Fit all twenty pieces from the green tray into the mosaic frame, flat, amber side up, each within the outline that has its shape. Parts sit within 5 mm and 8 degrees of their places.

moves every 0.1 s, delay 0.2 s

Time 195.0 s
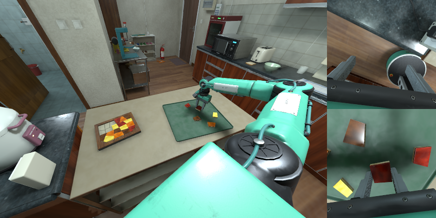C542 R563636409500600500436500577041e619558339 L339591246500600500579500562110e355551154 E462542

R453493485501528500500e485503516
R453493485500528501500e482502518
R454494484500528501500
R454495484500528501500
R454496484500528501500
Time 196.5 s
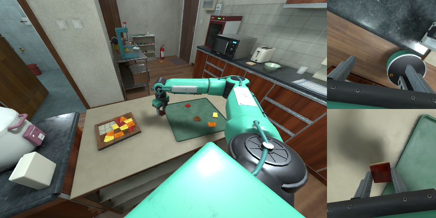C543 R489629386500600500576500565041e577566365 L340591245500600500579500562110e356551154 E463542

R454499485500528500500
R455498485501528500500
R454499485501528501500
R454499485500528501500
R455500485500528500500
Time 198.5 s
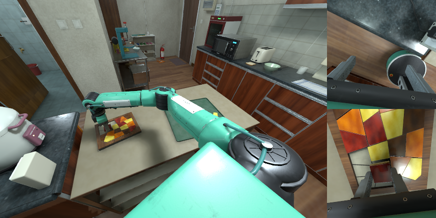C543 R408637360500600500554500416041e502577358 L340591245500600500579500562110e356551154 E462542

hold
hold
R503499500
hold
hold
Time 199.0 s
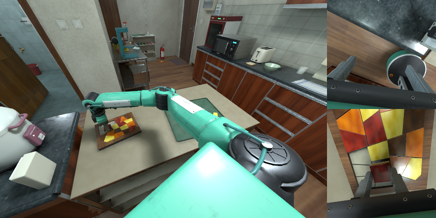C542 R408637359500600500554500416041e502577358 L340592245500600500579500562110e356551154 E463542

hold
R501501500
R501503500
R502504500
R502504500
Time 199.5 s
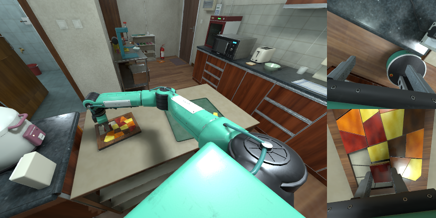C542 R408638360500600500554500416041e502578358 L340592245500600500579500562110e356551154 E463542

R503505500
R503505499
R503503499
R502501500
hold
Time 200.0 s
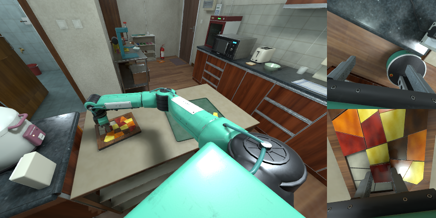C542 R409640359500600500554500416041e503579358 L340592245500600500579500562110e356551154 E463542

hold
hold
R502499499500500500510
R502499499500500500507
hold
R501499500
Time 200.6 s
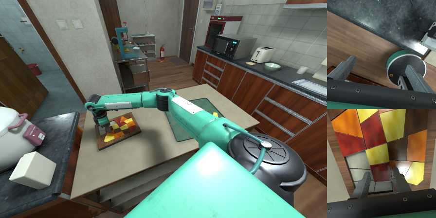C542 R409640359500600500554500416048e503579358 L340592245500600500579500562110e356551154 E463542

hold
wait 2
R503492500500500500511
R508485501500498500500
R525484504500494500500
R543487508500490500500
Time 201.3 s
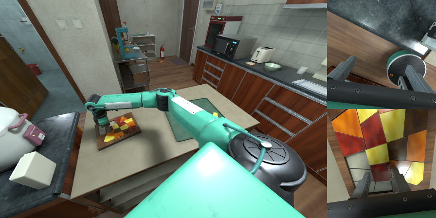C542 R409639360500600500555500416059e504578359 L340592245500600500579500562110e356551154 E462542

R554490510500487500500
R556492510499486500500
R557494510499486500500
R557495510500486500500
R557497510500486500500
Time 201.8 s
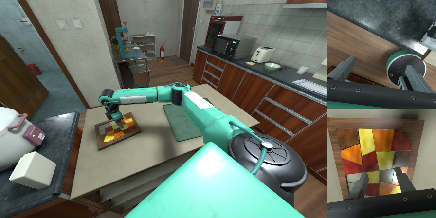C543 R433633364500600500571500429059e530576367 L340591245500600500579500562110e356551154 E462542

R557497511500486499500
R558498511499486499500e553491500
R558498510499486499500
R557498510500486500500
R557499510500486500500
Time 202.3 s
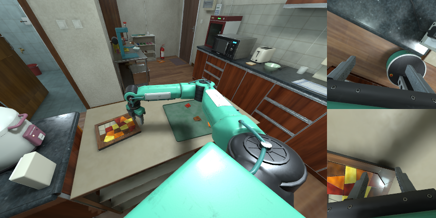C543 R463632370500600500587500450059e559572369 L340592245500600500579500562110e356551154 E463542

R557499510500486499500
R556499510500486499500
R556500510500486500500
R557500510500486500500
R557500510500486499500
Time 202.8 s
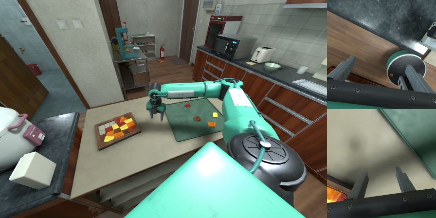C542 R492632376500600500597500475059e588568361 L340592245500600500579500562110e356551154 E462542

R556501510499486499500
R555501510499486500500
R556501510500486500500
R556502510500486499500
R556503509500486499500
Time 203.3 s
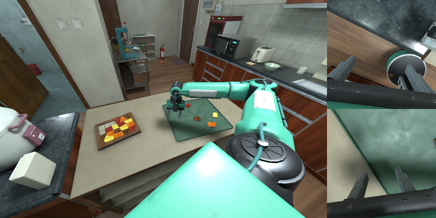C542 R522633382499600500600501501059e611562347 L340592246500600500579500562110e356551154 E463542

R555505509500486500500
R554506509500487500500
R546507508500488500500
R537508507500491500500
R522509504500494499500
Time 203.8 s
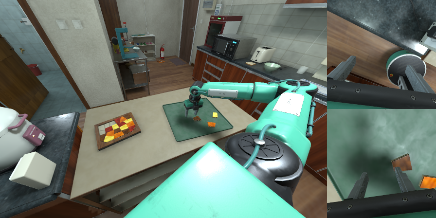C542 R551636388500600500597500526059e624555333 L339591246500600500579500562110e355551154 E463542

R509509501
R502506500
hold
hold
hold
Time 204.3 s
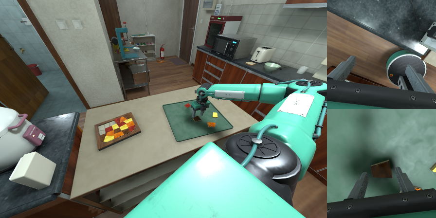C542 R559640390500600499594500533059e625555331 L339592246500600500579500562110e355551154 E463542

hold
R500499499
R499499499
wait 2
R500499499
hold
